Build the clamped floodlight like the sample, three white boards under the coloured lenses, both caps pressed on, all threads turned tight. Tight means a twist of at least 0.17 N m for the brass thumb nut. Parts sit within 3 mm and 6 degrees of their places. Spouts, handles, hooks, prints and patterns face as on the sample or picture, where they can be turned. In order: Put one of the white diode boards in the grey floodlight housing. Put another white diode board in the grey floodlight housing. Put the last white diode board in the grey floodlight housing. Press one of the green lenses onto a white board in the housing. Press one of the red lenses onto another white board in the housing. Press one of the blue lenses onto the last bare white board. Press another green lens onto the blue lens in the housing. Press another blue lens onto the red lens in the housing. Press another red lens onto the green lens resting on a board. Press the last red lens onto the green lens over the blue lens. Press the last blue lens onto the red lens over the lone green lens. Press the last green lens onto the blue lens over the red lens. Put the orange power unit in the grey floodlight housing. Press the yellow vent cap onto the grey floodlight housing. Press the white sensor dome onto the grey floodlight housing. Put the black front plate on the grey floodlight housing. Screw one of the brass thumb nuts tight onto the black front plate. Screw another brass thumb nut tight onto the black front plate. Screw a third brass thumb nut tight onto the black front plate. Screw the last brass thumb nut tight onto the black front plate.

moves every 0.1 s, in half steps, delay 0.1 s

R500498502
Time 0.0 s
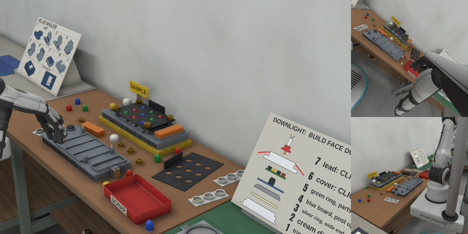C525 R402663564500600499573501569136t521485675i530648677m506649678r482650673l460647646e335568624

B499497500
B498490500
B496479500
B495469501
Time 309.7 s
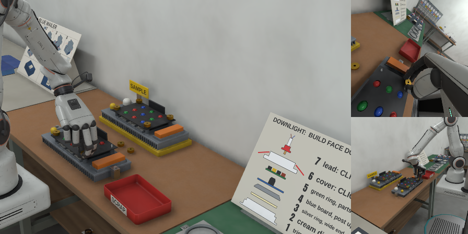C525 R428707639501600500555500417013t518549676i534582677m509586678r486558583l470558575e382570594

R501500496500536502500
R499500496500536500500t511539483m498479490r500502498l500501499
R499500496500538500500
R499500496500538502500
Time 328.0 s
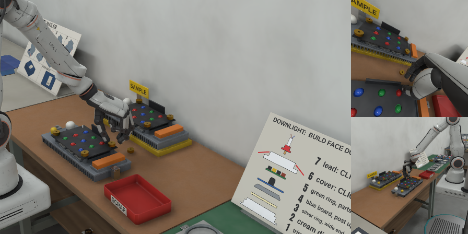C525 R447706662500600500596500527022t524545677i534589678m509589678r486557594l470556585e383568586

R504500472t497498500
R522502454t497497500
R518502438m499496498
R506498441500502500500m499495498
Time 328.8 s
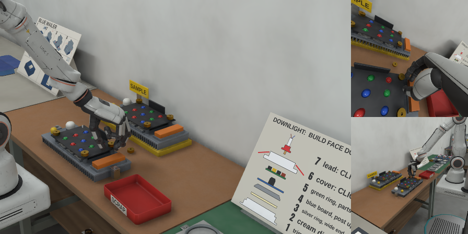C525 R447706647500600500597500526025t521544676i534592679m509589677r486557594l470556585e378566576

hold
R502502501i499495499
R527502516i499495499
R548502529
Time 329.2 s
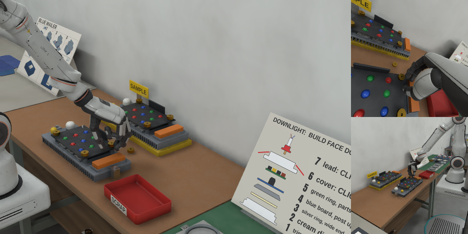C525 R448706648500600500597500526023t521544676i533588678m509589678r486557594l470556585e378566576

R527502524i501500500
R489500515i501503500
R473496517t502502500
R479496524t503502500
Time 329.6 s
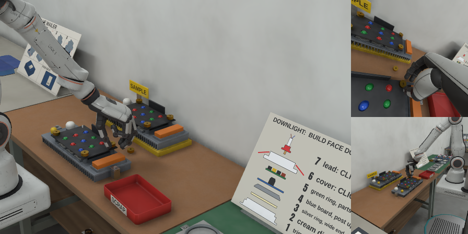C525 R451706653500600500597500526024t518543676i534587678m509589678r486557594l470556585e382567581

R489498531500502500500t504502500
R500500533t505503500
R513500530t505504500
R516498523t503505500
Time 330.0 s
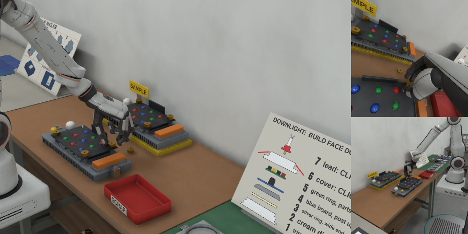C525 R450706659500600499597500525026t522541677i534589678m509589678r486557594l470556585e383567585

R482496513t502506499
R447494501t500505499
R464496486t498500500
R504500472t497497500
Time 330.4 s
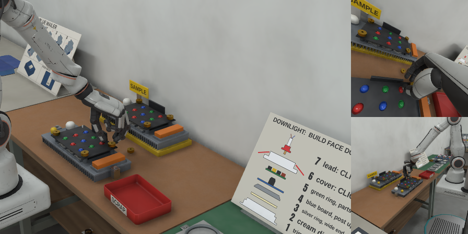C525 R444706661500600500597500526020t524547676i534589678m509590679r486557594l470556585e382567585

R521502452500502502500
R515502437m500496498
R504500441
R502500456i499498500m500499499
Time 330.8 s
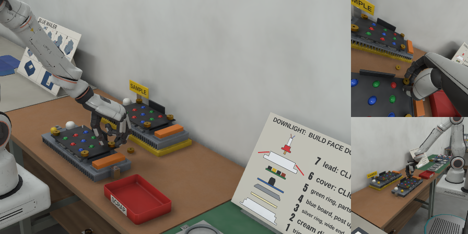C525 R448706652500600501597500525025t521544676i535593678m509589678r486557594l470556585e380566580

R523502486i498494499
R547504517i499494499
R527502524i500499500m500501501
R492500516
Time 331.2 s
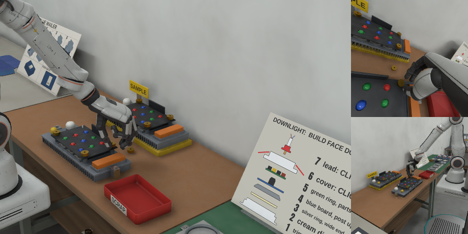C525 R454706651499600500597501525023t520543677i533588678m509589677r486557594l470556585e381567580

R476496518
R479498524t504501500
R489500531
R500500533t506503500
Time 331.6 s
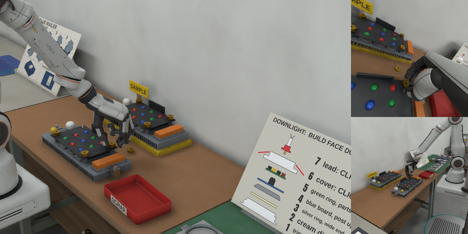C525 R449706655500600500597500525026t519541677i533588678m509589678r486557594l470556585e382567582

R513498530t505504500
R516498525t504506500
R481498513500502500500t502506499
R447496501t499504499
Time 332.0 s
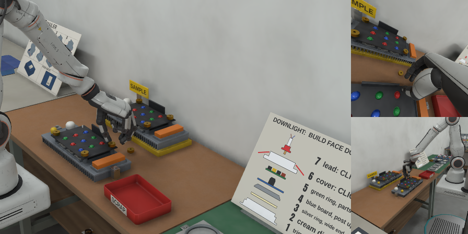C525 R451706661500600499597500524023t524544677i533589678m509589678r486557594l470556585e384568587

R464494486t497499500
R502498475
R521504468500500502500m500497499
R518506465t499499500
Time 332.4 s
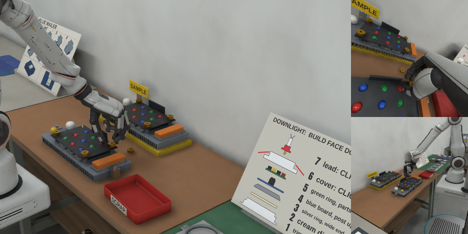C525 R446706659500600500597500524024t522545677i533589678m509592679r486557594l470556585e381567584

R509504477m499496498
hold
Rm500500499
Rm500501501
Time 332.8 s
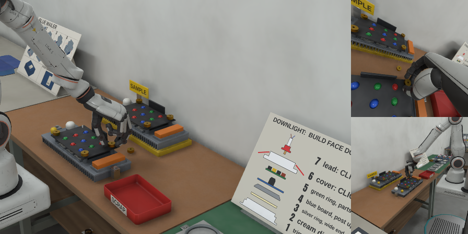C525 R448707655500600500597500524022t521544677i533589678m508588677r486557594l470556585e382567582

R500498498500498500500t500497500i500503500m500503501
R500498498500488498500m500503501
R500496498500476498500
R500496498500470500500
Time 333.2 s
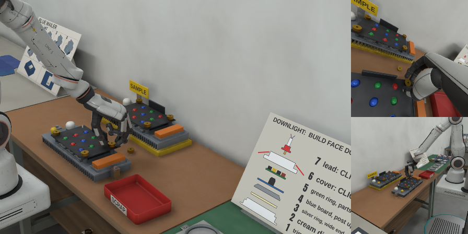C525 R448707655500600500595500530028t521542677i533591678m509591678r486557594l470556585e381567582

R501496498500468500500
R501498498502468500500
R500498498502470500500
R500498498500482500500
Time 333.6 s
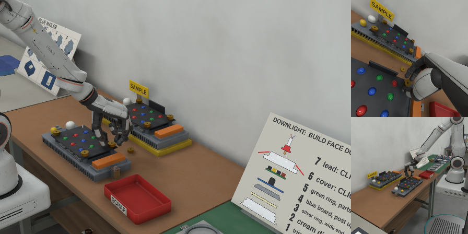C525 R448706655501600500585500552029t521541677i534591678m509591678r486557594l470556585e381566579

hold
hold
hold
R500502498502502501500t500507500i500495500m500494500
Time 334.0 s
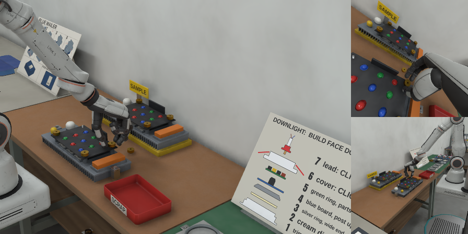C525 R448706655501600499583500556029t521541677i534591678m509591678r486557594l470556585e380566578

R500504498502504501500
R500504498500506500500i500495500m500494500
R500500498500508500500t500501500i500494500m500499500
R500500498500510500500t500500499
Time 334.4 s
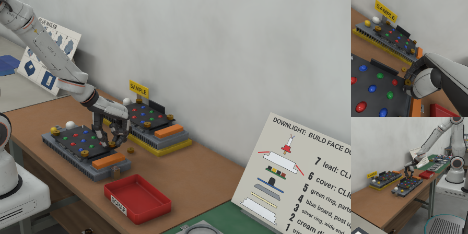C525 R448707655500600500584500554019t521546677i534586678m509587679r486557594l470556585e381566578

R500500500500512500500i500497500m500499499
R498502500500514500500t502517495i499494497m500491496r500500498l500500498
R500500498500520500500t503532490i497487495m499484493r500500496l501500496
R500500498500526500500t505542483i497482492m499479490r500500496
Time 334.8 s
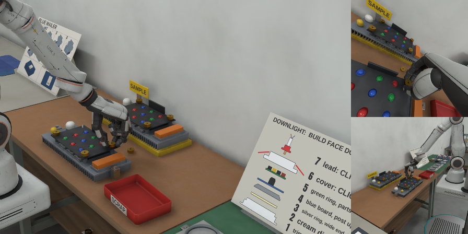C525 R448707655500600500590500545016t521547676i534583678m509587678r486557593l470556584e381566579

R500500500500532500500r500500496l501501496
R500500500500534500500m499479490r500500496l501501496
R502500500500534500500r500500496
R502500500500536500500t509538484r499501496l500501497
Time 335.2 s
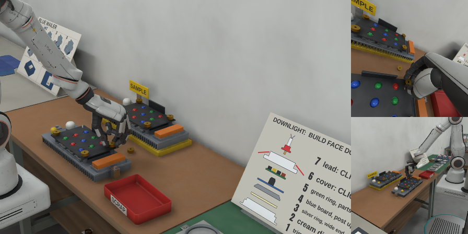C525 R448707655500600501598500522013t518550676i535581677m509586678r487557587l470557578e381567582

R501500498498536500500r499501496l500501497
R501500498498536500500
R501500498500536500500t513538484m498478490r500501496l500501497
R501500496500536500500
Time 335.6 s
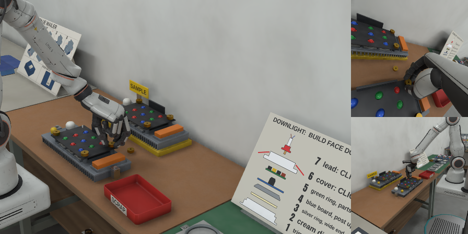C525 R448707656501600501600499496012t515550675i535580677m509587678r486557583l470558575e383568588

R501500496498536500500
R501500496499536502500t515538484i495485494r499502499l500501499
R499500496500536502500
R499500494500528500500
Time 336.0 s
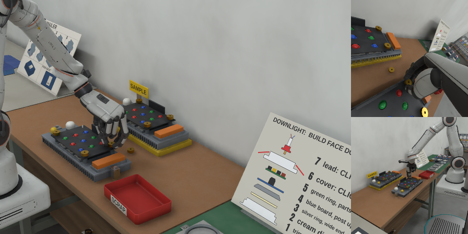C525 R448707656501600501595500470011t514550675i535580677m508586678r486559580l469559573e385570594

R499500494500518500500t518538484i496484494r500502499
R499500494499514502500
R500498498500498500500
hold
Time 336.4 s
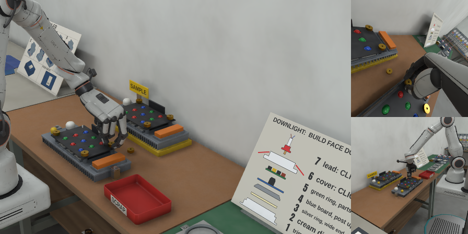C525 R448707656501600500591499459011t515550675i535581677m507587678r486561580l469560573e386571597

Rt519538484i495483493
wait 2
Rt512524492i497489496m500486494
R499496496t502504499i500498499m500497499
Rt500499500i500501500m500501500
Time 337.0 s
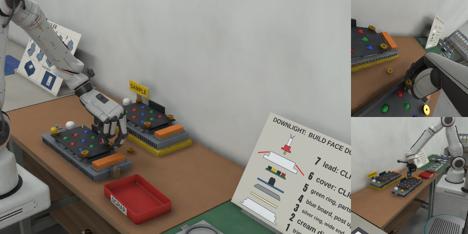C525 R448707656501600501593499463012t515550676i534581677m507587678r486561580l469560573e385571597

Rt500499500i500501500m500501500
Rt501498500i500502500m500502500
Rt501498500i500502500m500502500
R500498498500500500500t503494500i499507500m500505499r500499502l501498503
R500496498t504495500i499507500m501504499r500499505l500498503
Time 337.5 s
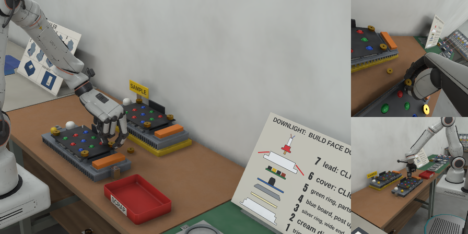C525 R448707656501600501593499462018t516547676i535585678m507590679r486561580l469560573e385571596

Ri499507500m501502499r500498505l501497508
Rt503499501i500502500m501498500r500498509l500499505
Rm501498500
Rr500501505l501500502
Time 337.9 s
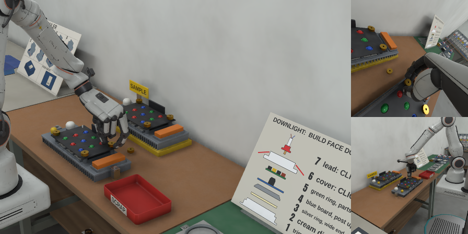C525 R448706656501600501593499463029t519542676i534592678m508593678r486558586l469556579e385571596

Rt501500500r500500503l501500502
R500488498r500500503l501500502
R502478501t501498500i500501500m500501500l500500502
R516468515500496500500r500499502l500500502
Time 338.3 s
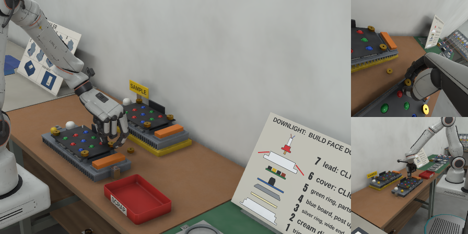C525 R448705656501600500593499463027t521542677i534591678m509592678r486558592l470557582e385570596

R534468531500490500500r500499501
R554486551500484500500t500499500m500501500l501499501
R564512561500482500500l501499501
R554536551500484500500
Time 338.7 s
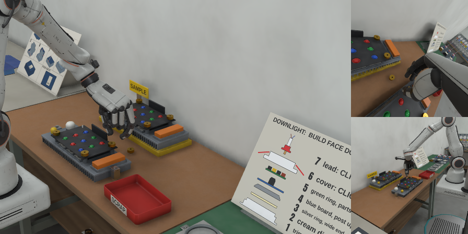C525 R455700663501600500595499469030t521540677i534592678m509593678r486557594l469556584e387571597

R535550533500486500500
R516544515501492498500
R505528503
R500512498
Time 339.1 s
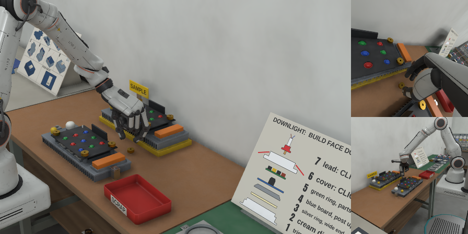C525 R463709671500600499598500479031t521540677i534592678m509593678r486557594l470555584e393576607

hold
hold
R500498498500498500500
hold
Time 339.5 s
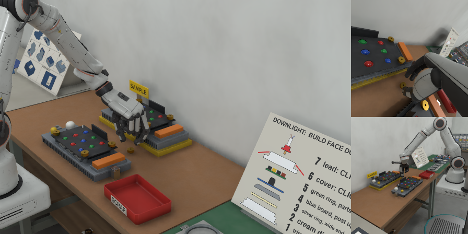C525 R463711671501600500598499479031t521540677i534592678m509593678r486557594l470555584e394577607

hold
R499510496
R499522496
R501532498
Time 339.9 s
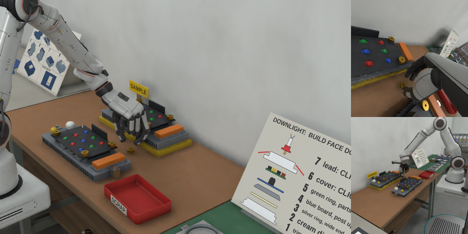C525 R463712671501600500598499479031t521540677i534592678m509593678r486557594l470555584e394577608

R501532498
R500528498
R500520498t500503500i500498500m500497500
R500512498t500506500i500496500m500495500
